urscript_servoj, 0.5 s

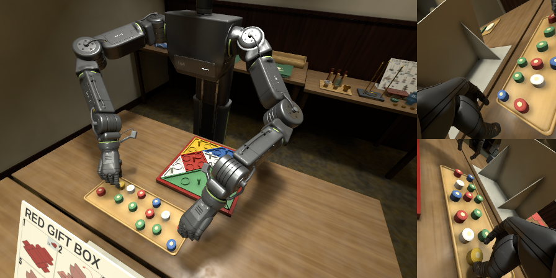R joints 79 25 -114 80 55 -28 43, 579 -43 48, 0 0 -100, 79 61 0, 22, tips 12 16 105, 13 63 106, 5 37 63, -8 34 55, -18 32 50. L joints 46 43 -48 73 63 -52 -7, 624 277 84, 0 -1 -100, -91 42 0, 21, tips 13 -15 104, 13 -63 105, 5 -36 62, -8 -34 55, -18 -32 50. Torso joints 780. Base. Camera 834 388 594, -72 -30 -63, -43 90 7
servoj([1.3803, 0.4294, -1.9947, 1.3966, 0.9683, -0.4841, 0.7565]) # right
rq_move(187) # right
set_thumb([0.012, 0.016, 0.105]) # right
set_index([0.013, 0.063, 0.106]) # right
set_middle([0.005, 0.037, 0.063]) # right
set_ring([-0.008, 0.034, 0.055]) # right
set_little([-0.018, 0.032, 0.050]) # right
servoj([0.7991, 0.7444, -0.8416, 1.2801, 1.0914, -0.9005, -0.1169]) # left
rq_move(187) # left
set_thumb([0.013, -0.015, 0.104]) # left
set_index([0.013, -0.063, 0.105]) # left
set_middle([0.005, -0.036, 0.062]) # left
set_ring([-0.008, -0.034, 0.055]) # left
set_little([-0.018, -0.032, 0.050]) # left
set_torso([0.780])
set_base([0.000, 0.000, 0.0000])

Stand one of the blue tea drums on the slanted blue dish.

servoj([1.3784, 0.4283, -1.9926, 1.3976, 0.9614, -0.4869, 0.7617]) # right
set_thumb([0.012, 0.015, 0.105]) # right
set_little([-0.018, 0.033, 0.049]) # right
servoj([0.8624, 0.5249, -0.8799, 0.9993, 1.0067, -0.8156, -0.1385]) # left
rq_move(186) # left
set_little([-0.018, -0.032, 0.049]) # left
set_base([0.000, 0.000, -0.0001])
